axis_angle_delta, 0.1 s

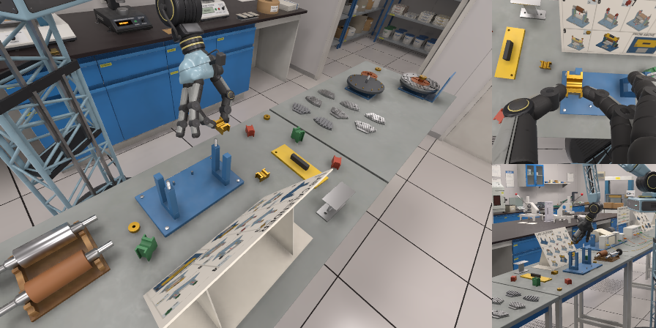R 544 -27 231, 44 -32 -84, -56 -83 2, 21, tips 0 -23 175, 30 94 176, 0 22 177, -30 107 171. Camera 700 -562 626, -8 70 -71, 97 20 9

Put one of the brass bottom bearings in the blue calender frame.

position: 0.4 -1.8 -1.5; rotation: -0.93 -0.36 -0.12 0.5; gripper: 0.7; thumb: 0.0 1.6 -0.6; index: 0.0 0.0 0.0; middle: 0.0 -2.5 -1.1; ring: 0.0 0.1 -0.1
